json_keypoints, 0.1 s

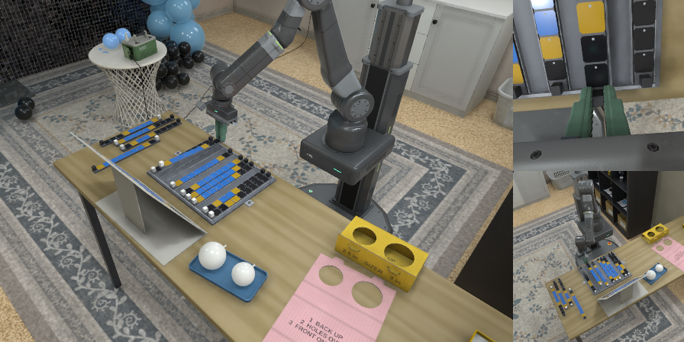R 437 -282 61, 9 -1 -100, 0 -100 1, 11. Base. Camera 1175 572 841, -57 -52 -64, -69 72 2
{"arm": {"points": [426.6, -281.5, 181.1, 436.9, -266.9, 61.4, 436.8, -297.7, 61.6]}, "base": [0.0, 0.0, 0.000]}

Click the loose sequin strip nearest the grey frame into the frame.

{"arm": {"points": [427.1, -260.2, 180.5, 437.9, -250.2, 61.0, 438.0, -270.2, 61.0]}, "base": [0.1, 0.1, 0.000]}
